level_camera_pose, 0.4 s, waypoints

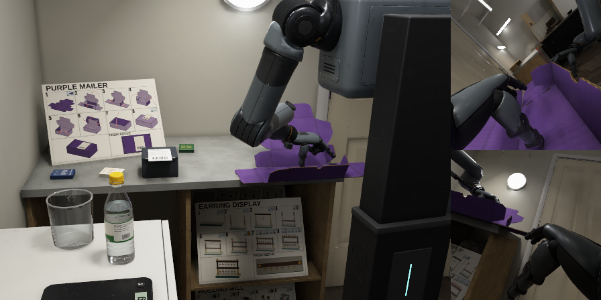R 564 666 1469, -59 55 59, -10 -77 63, 96, tips 17 -13 122, 29 106 123, 6 107 125, -18 107 121. L 336 567 1552, 37 91 19, -88 41 -25, 69, tips 17 11 121, 29 -105 124, 6 -44 75, -13 -40 67. Base. Camera 1457, 1 33 95, 100 -2 0
R641667617441555559490423563096t500500500i500500500m500500500r500500500 L584642638537591519412541475069t500500500i500500500m500500500r500500500 B500500500

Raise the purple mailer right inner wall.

R639665625439553559493422563096i500501500 L584644638539590519413543475066t501497501
